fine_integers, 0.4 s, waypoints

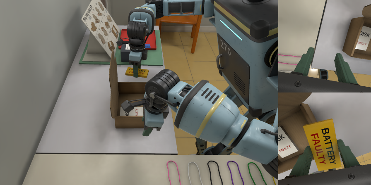R 488 -117 134, 0 0 -100, -37 -93 0, 52. L 520 250 181, 14 -19 -97, -15 -98 17, 44. Base. Camera 623 680 733, -13 -73 -67, -98 17 1
48766,-11690,13448,30838,-5933,-52,5167,51990,24992,18063,29459,-1976,2341,4421,0,0,0

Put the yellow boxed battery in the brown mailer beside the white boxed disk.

52549,-4992,11029,31344,-2493,152,4888,51980,24986,18105,29454,-1980,2349,4421,-6,0,-1
